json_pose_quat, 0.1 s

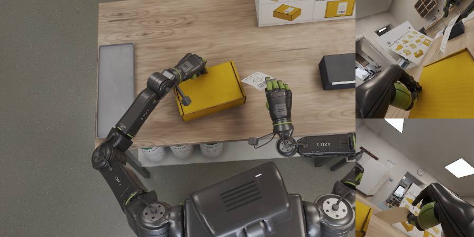R 492 -135 1023, 88 9 -47, 46 4 88, 11, tips 15 28 124, 15 64 125, 7 43 74, -10 40 66, -21 39 60. L 594 78 948, 27 -31 -91, -58 70 -41, 0, tips 15 -42 120, 25 -50 126, 5 -48 124, -10 -42 59, -21 -40 54. Base. Camera -8 67 2179, 32 8 -94, -3 -99 -10
{"right": {"position": [0.492, -0.135, 1.023], "rotation": [0.346, 0.575, 0.635, 0.383], "gripper": 0.011, "thumb": [0.015, 0.028, 0.124], "index": [0.015, 0.064, 0.125], "middle": [0.007, 0.043, 0.074], "ring": [-0.010, 0.040, 0.066], "little": [-0.021, 0.039, 0.060]}, "left": {"position": [0.594, 0.078, 0.948], "rotation": [0.079, -0.330, 0.920, -0.197], "gripper": 0.000, "thumb": [0.015, -0.042, 0.120], "index": [0.025, -0.050, 0.126], "middle": [0.005, -0.048, 0.124], "ring": [-0.010, -0.042, 0.059], "little": [-0.021, -0.040, 0.054]}, "base": [0.000, 0.000, 0.000]}

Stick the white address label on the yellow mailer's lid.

{"right": {"position": [0.492, -0.134, 1.022], "thumb": [0.014, 0.028, 0.124], "ring": [-0.010, 0.040, 0.065]}, "left": {"position": [0.594, 0.078, 0.945], "rotation": [0.076, -0.330, 0.920, -0.196], "thumb": [0.017, -0.066, 0.109], "index": [0.021, -0.038, 0.120], "middle": [0.004, -0.038, 0.118], "ring": [-0.010, -0.042, 0.061], "little": [-0.021, -0.041, 0.054]}}
